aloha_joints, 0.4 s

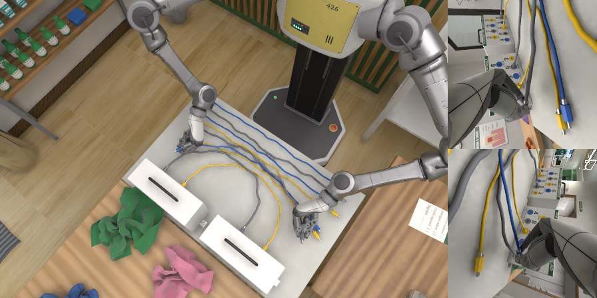R joints 68 56 -123 109 -29 -61 68, 620 -245 69, 70 -45 -56, 53 84 -2, 0, tips 17 40 134, 17 64 135, 7 48 68, -11 46 60. L joints 28 61 -68 101 -31 -30 34, 647 304 63, 74 37 -55, -44 90 2, 1, tips 17 -39 134, 18 -63 136, 7 -48 68, -11 -47 60. Torso joints 794. Base. Camera 852 227 1252, -25 -26 -93, -56 83 -8
[0.494, 1.071, -1.192, 1.755, -0.549, -0.528, 0.599, 0.01, 0.017, -0.039, 0.134, 0.018, -0.063, 0.136, 0.007, -0.048, 0.068, -0.011, -0.047, 0.060, 1.190, 0.977, -2.153, 1.895, -0.500, -1.070, 1.194, 0.00, 0.017, 0.040, 0.134, 0.017, 0.064, 0.135, 0.007, 0.048, 0.068, -0.011, 0.046, 0.060, 0.794, 0.000, 0.000, 0.000]

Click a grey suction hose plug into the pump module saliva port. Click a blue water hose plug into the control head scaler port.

[0.470, 0.995, -0.996, 1.498, -0.677, 0.011, 0.553, 0.00, 0.022, -0.075, 0.116, 0.024, -0.026, 0.116, 0.007, -0.048, 0.069, -0.011, -0.047, 0.060, 1.200, 1.008, -2.090, 1.697, -0.833, -0.677, 1.368, 0.00, 0.021, 0.075, 0.116, 0.024, 0.029, 0.116, 0.007, 0.048, 0.068, -0.011, 0.046, 0.061, 0.794, 0.000, 0.000, 0.000]
